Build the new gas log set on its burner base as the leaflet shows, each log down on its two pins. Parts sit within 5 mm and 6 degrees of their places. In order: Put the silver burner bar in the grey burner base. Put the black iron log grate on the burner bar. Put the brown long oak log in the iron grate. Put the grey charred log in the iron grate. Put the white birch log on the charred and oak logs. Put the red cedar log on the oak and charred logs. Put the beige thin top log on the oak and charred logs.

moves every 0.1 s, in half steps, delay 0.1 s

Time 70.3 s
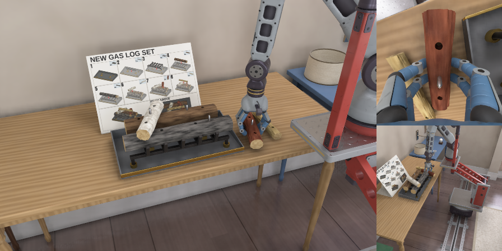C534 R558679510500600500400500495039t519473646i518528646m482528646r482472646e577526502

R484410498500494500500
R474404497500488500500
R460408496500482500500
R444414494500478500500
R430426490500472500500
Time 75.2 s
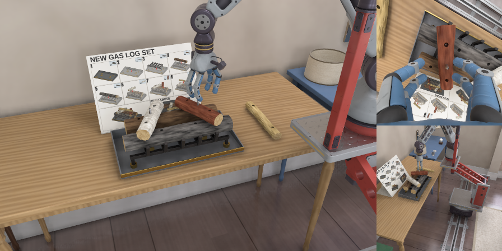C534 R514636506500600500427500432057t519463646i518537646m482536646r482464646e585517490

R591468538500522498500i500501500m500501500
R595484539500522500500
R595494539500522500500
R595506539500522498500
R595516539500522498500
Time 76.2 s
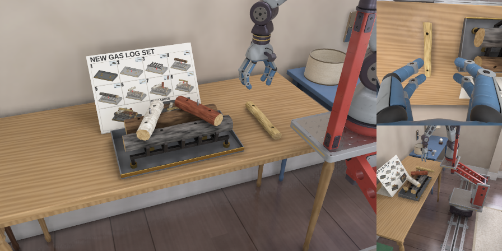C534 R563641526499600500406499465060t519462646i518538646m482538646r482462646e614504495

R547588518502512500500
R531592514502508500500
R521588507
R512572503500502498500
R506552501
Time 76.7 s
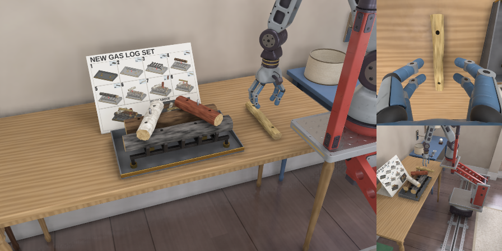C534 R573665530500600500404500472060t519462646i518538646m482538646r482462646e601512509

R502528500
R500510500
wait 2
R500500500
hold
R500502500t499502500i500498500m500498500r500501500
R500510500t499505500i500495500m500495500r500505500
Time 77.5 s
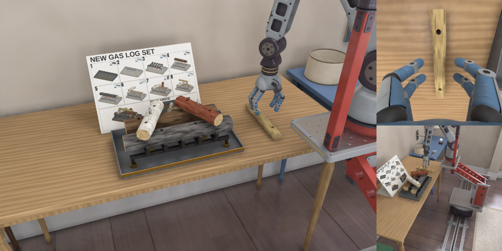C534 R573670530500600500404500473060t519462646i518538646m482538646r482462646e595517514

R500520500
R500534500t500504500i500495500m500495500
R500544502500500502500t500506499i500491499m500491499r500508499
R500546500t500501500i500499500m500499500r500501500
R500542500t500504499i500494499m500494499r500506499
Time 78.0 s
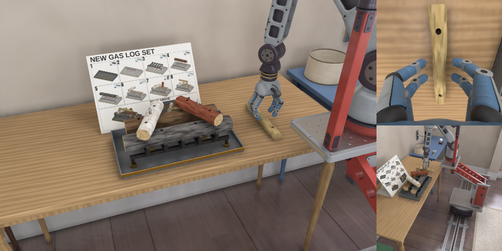C534 R573677530500600500404500473048t518468646i518532646m482532646r482468646e590522518

R500530500t500498501i500502501m500503501r500498501
R500516500
R500506500i500503501
hold
hold
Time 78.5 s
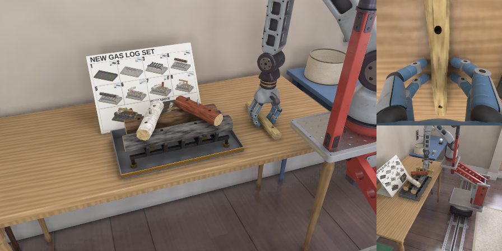C534 R573684530500600500404500473047t518468647i518531647m482532647r482469647e584528522

hold
Rt500504500i500496500m500496500r500504500
Rt500507500i500493500m500492500r500507500
Rt500510500i500490500m500489500r500510500
Rt500511500i500489500m500488500r500511500
Rt500506499i500491498m500491498r500509498
Rt500513495i500480493m500480492r500520493
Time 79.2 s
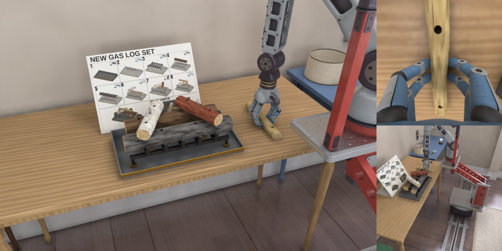C534 R573684531499600500404499473031t518477647i518524647m482524647r482477647e584528522

Rt500522490i500468485m500467484r500531485
Rt500524489i500466483m500466483r500534483
R500490500
R500474500
R498450500
R494428499500498500500r500532484
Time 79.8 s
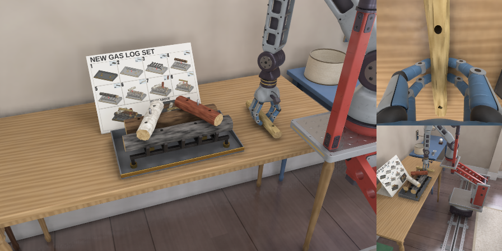C534 R573681530499600500404499473027t518479646i518522646m482522646r482478646e586526521

R485410494500492500500
R474400489500486500500
R461400484500478498500
R447406480500470498500
R434416475500464500500
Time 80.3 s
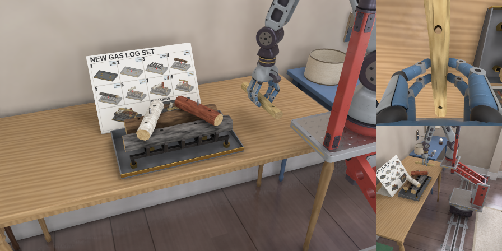C534 R568658528500600500407500463027t518479646i518522646m482522646r482479646e602510505

R423428470500458500500
R413442467498454500500
R410452466498450500500
R408462464500448500500
R407470462500448502500
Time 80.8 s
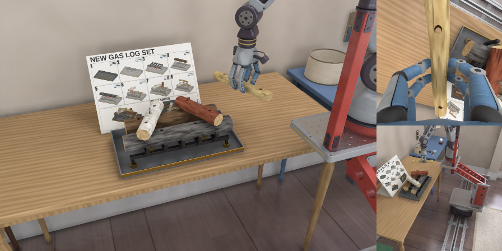C534 R546639520500600500429500429027t518479646i518522646m482522646r482479646e605507495

R404478463500450502500
R406484465500450500500
R406488463500448500500
R406490463500448502500
R406494463500448502500
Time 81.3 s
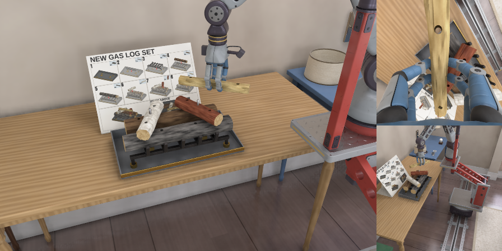C534 R521633510500600501471501404027t518479646i518522646m482522646r482479646e592512491

R406498463500450500500
R410502464500450500500
R414506465500452502500
R429512471498462501500
R451518481500474502500
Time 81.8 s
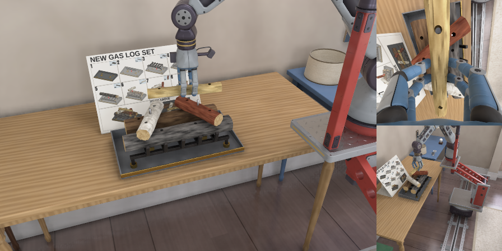C534 R496633500500600501518501402027t518479646i518522646m482522646r482479646e576523488

R473516491500486502500
R491510496500494500500
hold
R500500500500500502500
hold
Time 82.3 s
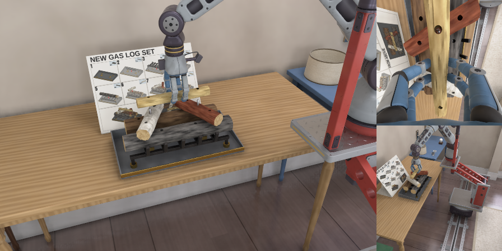C534 R489636497500600500531500405027t518479646i518522646m482522646r482479646e571528487

hold
hold
R502502500
R501506502
R500508502500502500500
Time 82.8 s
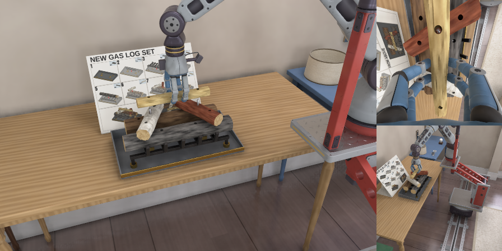C534 R489637498499600500531500405027t518479646i518522646m482522646r482479646e571528487

R500510502
R500510500
R500512500
R500512498
R500510500
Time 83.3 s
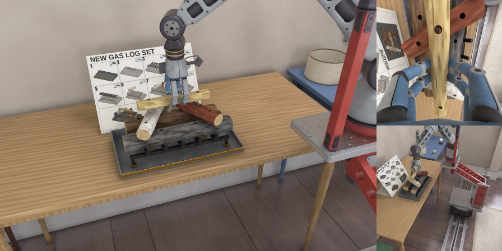C534 R489640498500600500530500405027t518479646i518522646m482522646r482479646e570529487

R500510500
R500510500
R500510500
R500510500
R502512500
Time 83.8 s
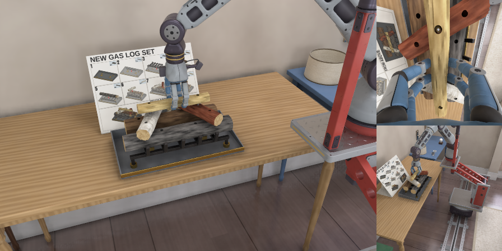C534 R489643498500600500530500405027t518479646i518522646m482522646r482479646e569530487

R502510500
R500508500
R500506500
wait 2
Rt500513495i500480492m500480492r500519493
R500500500t500501500i500498500m500498500r500502500
R500498500t500499500i500501500m500501500r500499500
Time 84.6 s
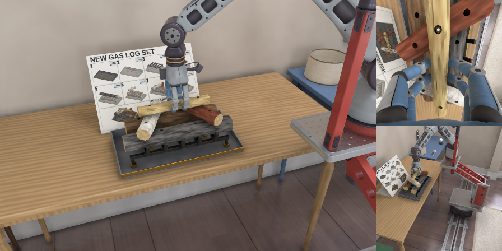C534 R489645498500600500530500405028t518478646i518522646m482522646r482478646e568531488

R500494500
R500484500t500500499
R500468500t500500499i500500499m500500499r500500499
R500448500t500496500i500504500m500504500r500496500
R500432500t500491500i500509500m500509500r500491500
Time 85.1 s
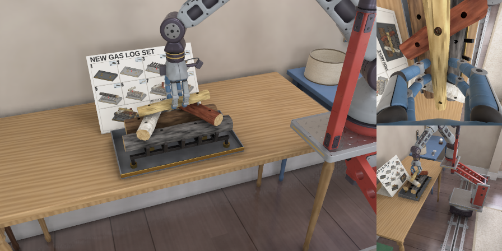C534 R489640498499600500530500405033t518476646i518525646m482525646r482476646e569529487

R501418502t500488500i500512500m500512500r500488500
R503410503t500488500i500512500m500512500r500488500
R507410506t500489500i500511500m500511500r500488500
R511414513t500491500i500510500m500510500r500490500
R523428522
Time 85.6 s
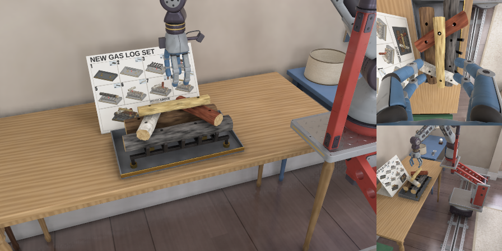C534 R490617499499600500530501405063t518460646i518539646m482539647r482461646e577522487

R530450528
R528482528
R521506522
R511514513
R505508505
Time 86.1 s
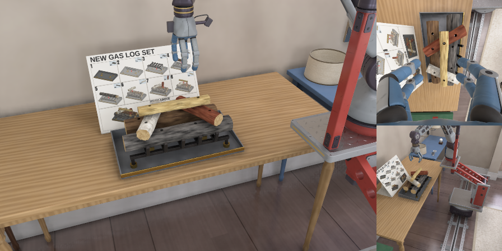C534 R497610505499600500530500405073t518456646i518544646m482545647r482456646e585517489

hold
hold
hold
hold
hold
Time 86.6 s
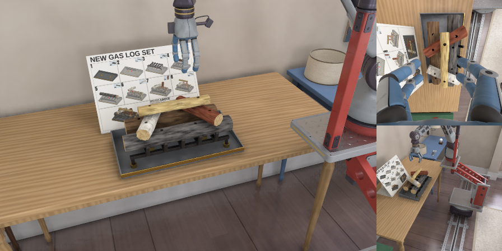C534 R497610506499600500530500405073t518456646i518544646m482545647r482456646e585517489

hold
hold
hold
hold
hold
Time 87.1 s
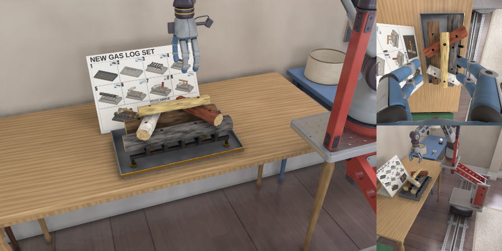C534 R497610506499600500530500405073t518456646i518544646m482545647r482456646e585517489

done
